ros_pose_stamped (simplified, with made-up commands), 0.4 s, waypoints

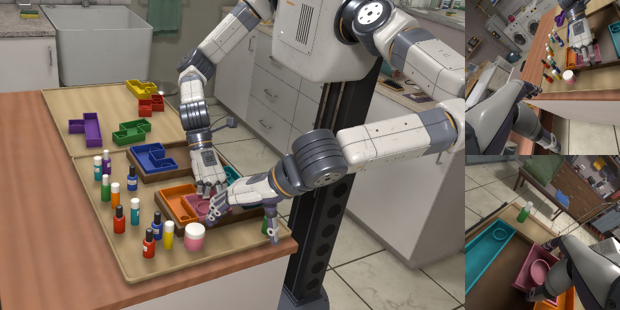R 404 144 50, -1 -1 -100, -2 100 -1, 90, tips 15 -5 124, 24 101 126, 6 100 125, -10 43 56, -22 42 51. L 479 420 198, 0 0 -100, -57 82 0, 96, tips 15 12 123, 21 -106 124, 4 -106 125, -13 -107 122, -28 -104 102. Base. Camera 854 953 715, -45 -74 -49, -88 46 12
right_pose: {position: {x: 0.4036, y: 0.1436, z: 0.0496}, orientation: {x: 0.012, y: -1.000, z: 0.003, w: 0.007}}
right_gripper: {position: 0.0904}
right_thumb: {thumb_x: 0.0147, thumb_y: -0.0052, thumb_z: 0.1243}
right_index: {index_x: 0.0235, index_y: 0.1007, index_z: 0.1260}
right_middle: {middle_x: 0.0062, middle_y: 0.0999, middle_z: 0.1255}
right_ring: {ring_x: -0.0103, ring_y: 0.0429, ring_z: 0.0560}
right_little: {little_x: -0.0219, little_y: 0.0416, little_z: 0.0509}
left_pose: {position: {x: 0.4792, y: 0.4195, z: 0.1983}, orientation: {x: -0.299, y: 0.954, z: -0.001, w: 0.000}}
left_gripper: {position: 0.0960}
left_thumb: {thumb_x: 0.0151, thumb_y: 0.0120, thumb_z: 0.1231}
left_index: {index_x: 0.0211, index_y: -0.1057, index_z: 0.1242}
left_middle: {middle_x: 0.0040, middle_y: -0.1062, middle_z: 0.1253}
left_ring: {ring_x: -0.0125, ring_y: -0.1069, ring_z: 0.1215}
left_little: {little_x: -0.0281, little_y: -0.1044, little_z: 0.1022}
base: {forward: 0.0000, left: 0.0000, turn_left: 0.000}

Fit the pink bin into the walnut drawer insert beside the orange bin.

right_pose: {position: {x: 0.4040, y: 0.1415, z: 0.0643}, orientation: {x: 0.012, y: -1.000, z: 0.003, w: 0.007}}
right_gripper: {position: 0.0957}
right_thumb: {thumb_x: 0.0146, thumb_y: -0.0101, thumb_z: 0.1231}
right_index: {index_x: 0.0235, index_y: 0.1027, index_z: 0.1250}
right_middle: {middle_x: 0.0063, middle_y: 0.1054, middle_z: 0.1254}
right_ring: {ring_x: -0.0107, ring_y: 0.0425, ring_z: 0.0556}
right_little: {little_x: -0.0215, little_y: 0.0416, little_z: 0.0509}
left_pose: {position: {x: 0.4789, y: 0.4198, z: 0.1983}, orientation: {x: -0.299, y: 0.954, z: -0.001, w: 0.000}}
